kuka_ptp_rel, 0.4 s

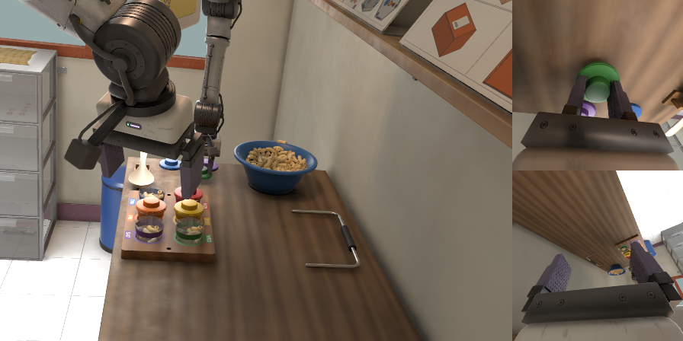R joints 46 113 -70 123 113 -60 -84, 255 -507 472, 2 31 -95, -100 7 0, 94. L joints -16 69 -72 88 5 -18 10, 21 503 40, 0 0 -100, -93 -36 0, 36. Torso joints 631. Base. Camera 503 -1142 775, -17 91 -39, 96 24 13

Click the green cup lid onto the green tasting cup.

R: PTP_REL {A1 0.03, A2 0.05, A3 0.05, A4 -0.09, A5 0.05, A6 -0.11, A7 -0.10}
L: PTP_REL {A1 -3.83, A2 8.55, A3 2.80, A4 17.68, A5 -1.93, A6 -9.56, A7 4.15}
L: GRIP(33.6)
